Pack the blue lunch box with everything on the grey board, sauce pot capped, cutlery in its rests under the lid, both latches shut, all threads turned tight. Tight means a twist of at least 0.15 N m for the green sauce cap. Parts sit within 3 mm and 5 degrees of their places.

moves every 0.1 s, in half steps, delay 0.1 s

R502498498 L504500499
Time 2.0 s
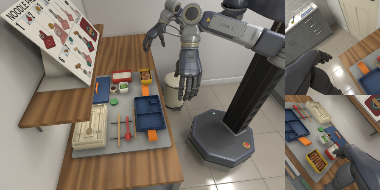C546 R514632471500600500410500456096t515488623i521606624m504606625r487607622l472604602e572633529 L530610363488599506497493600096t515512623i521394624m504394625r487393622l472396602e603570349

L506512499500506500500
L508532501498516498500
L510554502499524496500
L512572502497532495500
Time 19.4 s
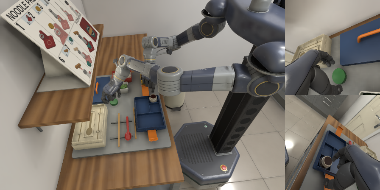C546 R507662419502600499492499400033t515513624i515580626m506543574r490540566l479539559e546644502 L450673410500600500586500551060t515491624i523416625m506416625r490460566l479461560e522603363

R495492517493536467500
R495492517493536468500e513504508
R495492517491536470500e519506509
R495492519487536470500
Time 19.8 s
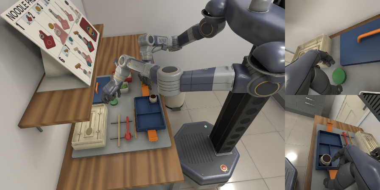C546 R507660423525596489464499407033t515513624i515580626m506543574r490540566l479539559e548645503 L450673410500600500586500551060t515491624i523416625m506416625r490460566l479461560e522603363

R497494520485536469500
R499494520482536471500
R499494520482536473500
R499494520480536474500
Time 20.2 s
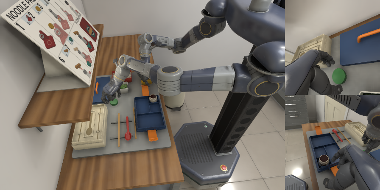C546 R506659427541586468439499421033t515513624i515580626m506543574r490540566l479539559e556650504 L450673410500600500586500551060t515491624i523416625m506416625r490460566l479461560e522603363

R499494520477534476500
R501494520475534478500
R501496520475536480500e558534479
R501496520473536481500e561534471
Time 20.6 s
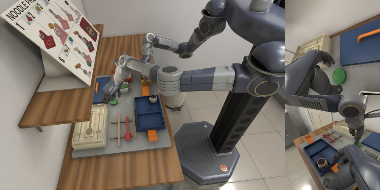C546 R506657431543569442420499440033t515513624i515580626m506543574r490540566l479539559e567657500 L450673410500600500586500551060t515491624i523416625m506416625r490460566l479461560e522603363

R503494521472536483500
R503494521470536485500
R505496519470536487500
R505498519469534489500
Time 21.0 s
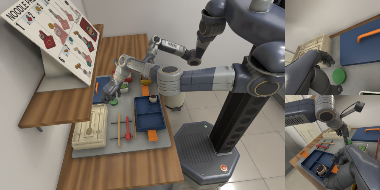C546 R505655435530548418406500465033t515513624i515580626m506543574r490540566l479539559e582665490 L450673410500600500586500551060t515491624i523416625m506416625r490460566l479461560e522603363

R503496517471532493500e534530376
R504496513475528494500e516520377
R505498507482520497500e506508410
R504500503492510499500
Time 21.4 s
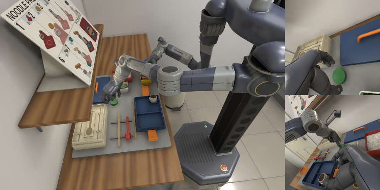C546 R505654438511528405401500488033t515513624i515580626m506543574r490540566l479539559e590672464 L450673410500600500586500551060t515491624i523416625m506416625r490460566l479461560e522603363

R504500501498502500500
hold
hold
hold
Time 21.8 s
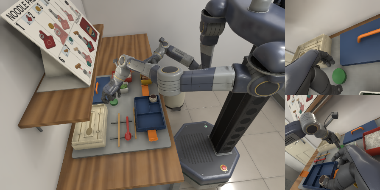C546 R505654439509526404400500491033t515513624i515580626m506543574r490540566l479539559e590672458 L450673410500600500586500551060t515491624i523416625m506416625r490460566l479461560e522603363

hold
hold
R503498496
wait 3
R502500498t500499500i500502500m500500501
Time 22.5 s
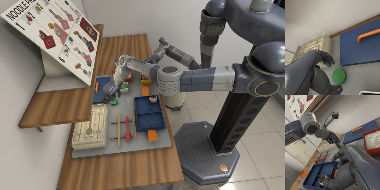C546 R505654438509526404400500491033t515513624i515580626m506543574r490540566l479539559e590672458 L450673410500600500586500551060t515491624i523416625m506416625r490460566l479461560e522603363

Rt500494501i501508501m499501512
Rt500485501i504517501m498513534
Rt500478499i505519499m499544547
Rt500480498i506517498m501558538
Ri505510498m502545518
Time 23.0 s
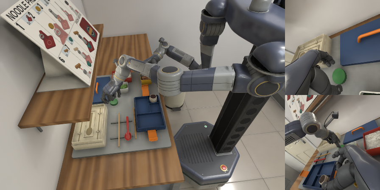C546 R505654438509526404400500491061t515500625i519596627m505555608r490540566l479539559e590672458 L450673410500600500586500551060t515491624i523416625m506416625r490460566l479461560e522603363

Rm502525502
Rm500511499
hold
hold
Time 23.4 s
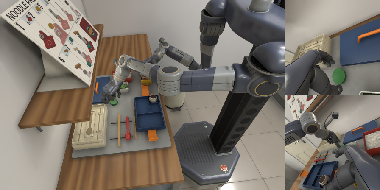C546 R505654438509526404400500491096t515488623i523605625m506603625r490540566l479539559e590672458 L450673410500600500586500551060t515491624i523416625m506416625r490460566l479461560e522603363

Rm500501500
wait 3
L500512498
L500526498500500502500t500497500i500502500m500503500
L502528498t500494500i500503500m500502500r500500499
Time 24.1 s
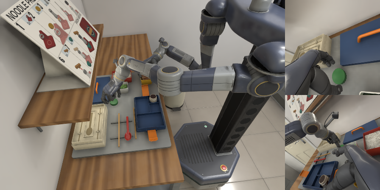C546 R505654438509526404400500491096t515487623i524605625m506606625r490540566l479539559e590672458 L450674409500600500586500551060t515491624i523416625m506416625r490460566l479461560e522604363

L502524498t500498500i500502500m500502500r500500499
Lt500493500i500504500m500503500l500500499
L502502498t500501500i501500500m500501500r500500501l499500500
R502498498 Ll500500501
